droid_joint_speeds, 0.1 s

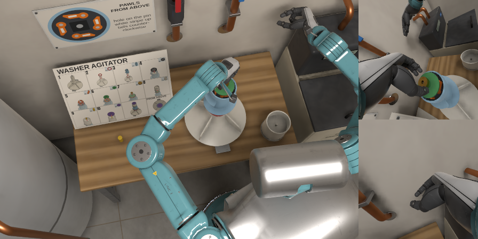R joints 36 59 0 123 40 -77 102, 569 -377 392, 67 47 -57, 58 -82 0, 7, tips 15 31 124, 15 62 126, 7 44 74. L joints 102 8 -73 88 82 -71 15, 489 -100 360, 0 0 -100, -42 91 0, 44, tips 14 -15 125, 24 -74 125, 6 -75 126. Torso joints 253. Base. Camera 109 316 1541, 27 -17 -95, -52 -86 0

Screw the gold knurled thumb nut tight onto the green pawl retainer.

[0.00, 0.00, 0.00, 0.00, 0.00, 0.00, 0.00, 0.93, 0.000, 0.000, 0.000, 0.000, 0.000, 0.000, 0.000, 0.000, 0.000, -0.04, 0.09, -0.01, 0.13, -0.02, 0.01, 0.04, 0.58, 0.000, 0.000, 0.000, 0.000, 0.000, 0.000, 0.000, 0.000, 0.000, 0.000, 0.000, 0.000, 0.00]
